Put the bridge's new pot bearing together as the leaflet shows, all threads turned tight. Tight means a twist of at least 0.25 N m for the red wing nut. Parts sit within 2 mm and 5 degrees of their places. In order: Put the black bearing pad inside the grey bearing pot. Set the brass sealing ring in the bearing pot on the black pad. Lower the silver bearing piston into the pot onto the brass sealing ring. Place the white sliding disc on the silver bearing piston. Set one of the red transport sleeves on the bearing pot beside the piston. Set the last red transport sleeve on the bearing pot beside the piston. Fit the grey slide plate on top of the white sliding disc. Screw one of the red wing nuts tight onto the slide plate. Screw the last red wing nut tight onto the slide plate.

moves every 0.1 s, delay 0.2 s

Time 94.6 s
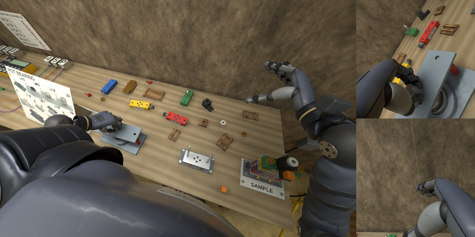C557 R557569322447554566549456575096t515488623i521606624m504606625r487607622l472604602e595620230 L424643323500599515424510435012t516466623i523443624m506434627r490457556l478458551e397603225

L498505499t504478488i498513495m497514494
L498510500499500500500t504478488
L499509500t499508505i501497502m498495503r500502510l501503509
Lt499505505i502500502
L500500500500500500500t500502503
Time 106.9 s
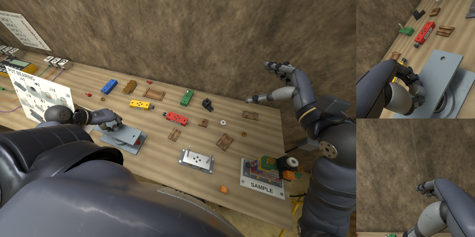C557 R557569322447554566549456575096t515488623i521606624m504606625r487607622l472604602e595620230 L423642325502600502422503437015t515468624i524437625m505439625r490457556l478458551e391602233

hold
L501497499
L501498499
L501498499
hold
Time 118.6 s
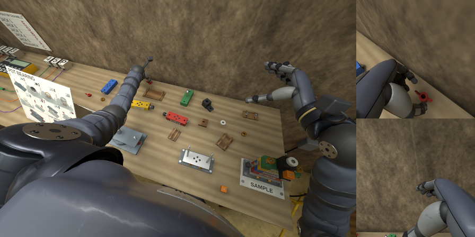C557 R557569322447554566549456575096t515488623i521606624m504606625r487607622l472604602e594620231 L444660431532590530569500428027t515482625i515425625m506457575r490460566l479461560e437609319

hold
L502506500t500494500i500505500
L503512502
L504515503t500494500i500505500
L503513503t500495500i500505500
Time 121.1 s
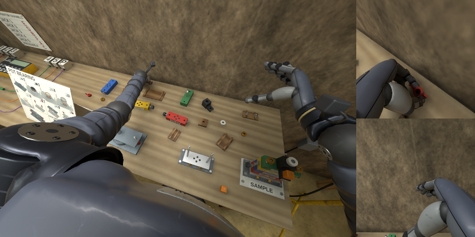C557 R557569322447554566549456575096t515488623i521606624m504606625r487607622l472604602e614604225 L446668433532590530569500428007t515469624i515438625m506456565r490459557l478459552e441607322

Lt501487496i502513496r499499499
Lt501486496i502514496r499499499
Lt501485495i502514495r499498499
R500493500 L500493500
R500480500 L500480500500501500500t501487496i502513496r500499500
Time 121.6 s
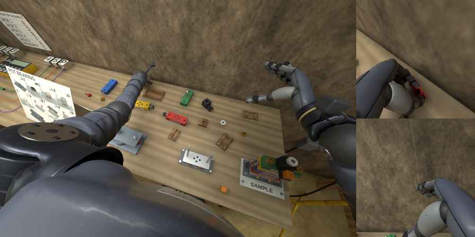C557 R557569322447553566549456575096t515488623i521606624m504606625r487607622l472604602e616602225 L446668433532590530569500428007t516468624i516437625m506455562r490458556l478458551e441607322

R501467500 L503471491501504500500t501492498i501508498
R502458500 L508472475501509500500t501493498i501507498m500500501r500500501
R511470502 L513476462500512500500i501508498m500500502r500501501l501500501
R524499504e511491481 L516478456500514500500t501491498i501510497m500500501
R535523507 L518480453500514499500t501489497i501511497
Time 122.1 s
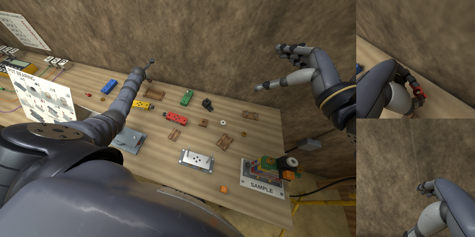C557 R558554322447553566549456575096t515488623i521606624m504606625r487607622l472604602e619595233 L449657426534590528563500422008t515469624i516437626m506455563r490457556l478458551e435612315

R538534507 L518480453500514499500t502488497i502512497m500500499r500499499l500500499e470509469
R536536507 L518481454499514500500t502486496i502514496
R534537507 L516482454499515500500t502485496i502515495
R531533507 L516483454500515499500
R528529506 L517482455500514499500
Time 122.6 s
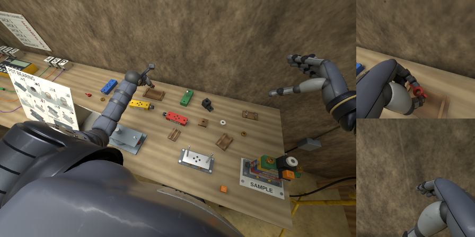C557 R575568327447554566549456575096t515488623i521606624m504606625r487607622l472604602e622594217 L458647401539590519542500409007t515468624i516437626m507455563r490457556l478458551e420619298

R523521505 L518481454499514499500
R518513504 L517481454499514500500
R511505503 L515483457500513500500
R505501501 L513485463500512499500
L511489471499509499500
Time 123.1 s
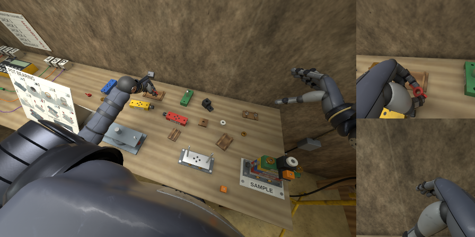C557 R588579329447553566549456575096t515488623i521606624m504606625r487607622l472604602e623593207 L467637377543590508518500402007t515468625i515438625m507455563r490457556l478458551e409619285

L508495480499506500500
L505498488500504500500t502487496i502512496
Lt502492498i501508498
L500500499t502493498i501506498m500500501l500500501
R499500500 Lt501493498i501507498r500501501
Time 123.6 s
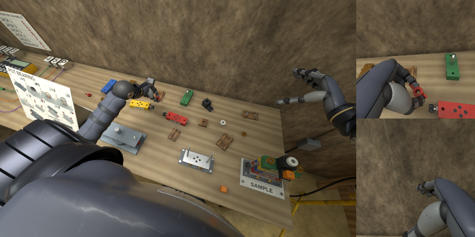C557 R589579329447554566549456575096t515488623i521606624m504606625r487607622l472604602e624592207 L471633364544590503506500400007t515468625i515438625m507455563r490457556l478458551e404617279

L500500500m500500502
Lr500501501l501501501 B500500502
B500500507
B500500515
B500500523
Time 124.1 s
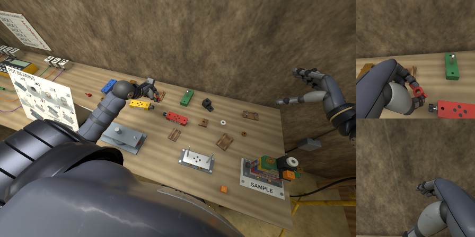C557 R589579330447554566549456575096t515488623i521606624m504606625r487607622l472604602e623592207 L471634364544590503506500400008t516469624i515437625m507455565r490458557l478459552e404617279

B500500531
R499500501 L498500500 B500500538
B500500545
B500500552
R499500500 B500500558
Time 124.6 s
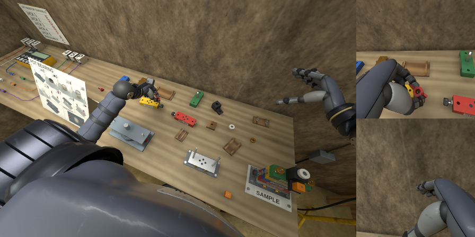C557 R589579330447554566549456575096t515488623i521606624m504606625r487607622l472604602e623592205 L471634364544590503506500400008t516469624i515437625m507455565r490458557l478459552e405617280

B500500563
L499500500500499500500 B500500568
B500500573
B500500577
R499500500 B500500580
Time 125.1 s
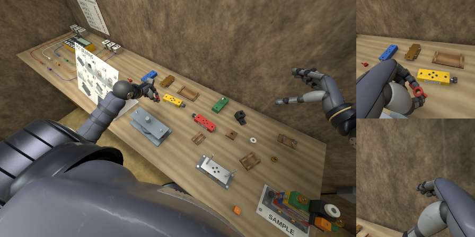C557 R588579330447554566549456575096t515488623i521606624m504606625r487607622l472604602e623592204 L471634364544590503507500400008t516469624i515437625m507455565r490458557l478459552e405617281

B500500582
B500500584
R500499500 B500500585
B500500586
B500500585
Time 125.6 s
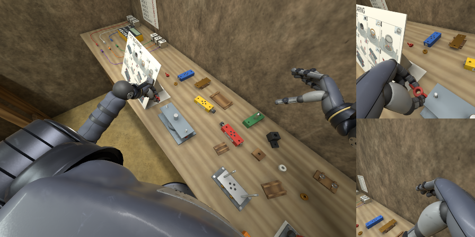C557 R588579330447554566549456575096t515488623i521606624m504606625r487607622l472604602e623593203 L471634364544590503507500400008t516469624i515437625m507455565r490458557l478459552e406617281

B500500584
B500500582
B500500580
B500500576
B500500572
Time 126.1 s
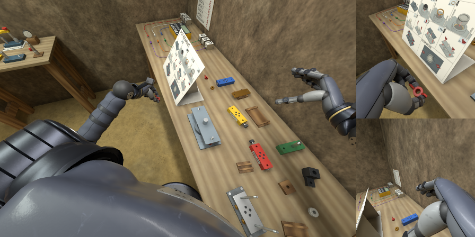C557 R588579330447554566549456575096t515488623i521606624m504606625r487607622l472604602e623592203 L471634364544590503507500400008t516469624i515437625m507455565r490458557l478459552e405617281

B500500567
B500500562
B500500556
R501500499 B500500549
B500500543
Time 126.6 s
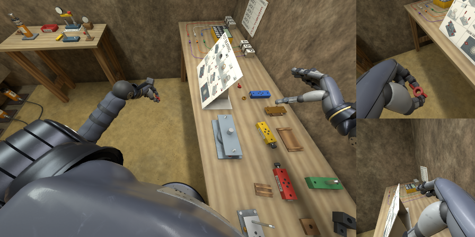C557 R588579330447554566549456575096t515488623i521606624m504606625r487607622l472604602e623592205 L471634364544590503507500400008t516469624i515437625m507455565r490458557l478459552e405617280

B500500536
L501500500 B500500529
R500500499 B500500520
R501500499 L501499500 B500500512
L502499500500501500500 B501500505
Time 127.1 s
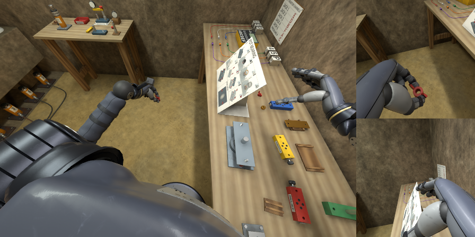C557 R589579330447554566549456575096t515488623i521606624m504606625r487607622l472604602e623592206 L471634364544590503507500400008t516469624i515437625m507455565r490458557l478459552e404618279

R501500499 B508500503
B521500506
L500501502 B536501510
B548501513
B556501514
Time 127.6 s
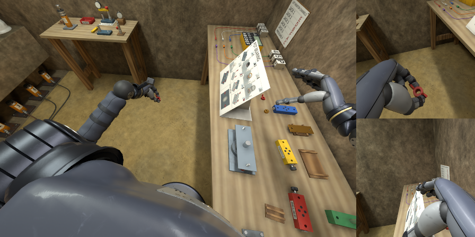C557 R589579330447553566549456575096t515488623i521606624m504606625r487607622l472604602e623592207 L472633365544590503506501400008t516469624i515437625m507455565r490458557l478459552e404618280

B560501515
B559501516
B553501514
B543501511
B531500508
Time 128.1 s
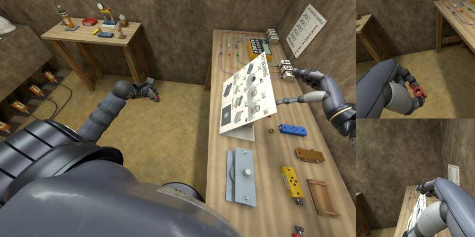C557 R589579329447554566549457575096t515488623i521606624m504606625r487607622l472604602e622592203 L471634364544590502506500400008t516469624i515437625m507455565r490458557l478459552e402617276

B516500503
hold
hold
hold
hold
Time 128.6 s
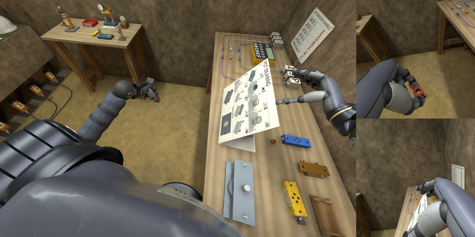C557 R589579329447554566549457575096t515488623i521606624m504606625r487607622l472604602e623592207 L471634364544590502506500400008t516469624i515437625m507455565r490458557l478459552e404617278

hold
hold
Lt499493498
hold
R500499499
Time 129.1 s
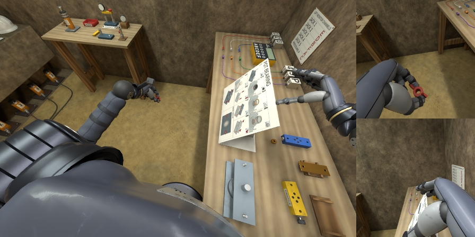C557 R589579329447554566549457575096t515488623i521606624m504606625r487607622l472604602e623592206 L471634364544590502506500400008t515469624i515437625m507455565r490458557l478459552e404617278

hold
Lt502493498 B499500498
B497500490
R499500499 B492500477
R500500498 B487500461
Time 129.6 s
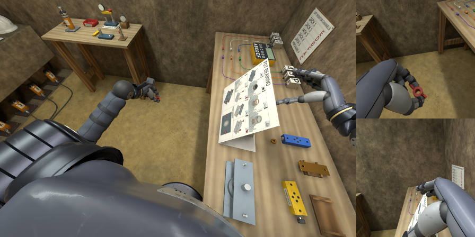C557 R589579329447554566549457575096t515488623i521606624m504606625r487607622l472604602e624592207 L471634364544590502506500400008t514469624i515437625m507455565r490458557l478459552e404617278

L501499498 B483501448
R501499496 L502498498 B479501437
R501499498 B477501431
R500499499 B475502427
B475502425
